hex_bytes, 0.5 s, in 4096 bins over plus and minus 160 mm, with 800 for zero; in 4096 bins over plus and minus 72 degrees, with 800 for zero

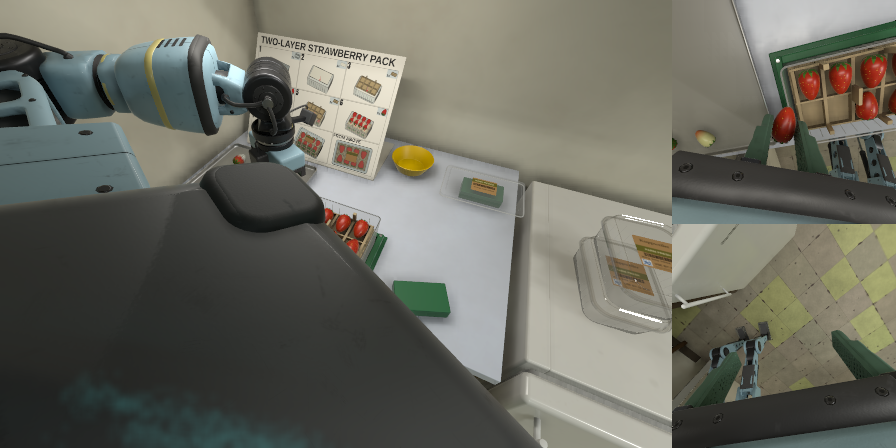R 425 325 -225, 0 100 0, 60 0 -80, 110. L -109 402 423, -4 100 -2, 62 1 -78, 27. Base. Head 53 50. Camera 525, 0 76 65, 100 0 0

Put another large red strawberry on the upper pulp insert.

800800800800800800000858BD88707E685255FC6C800800800800800
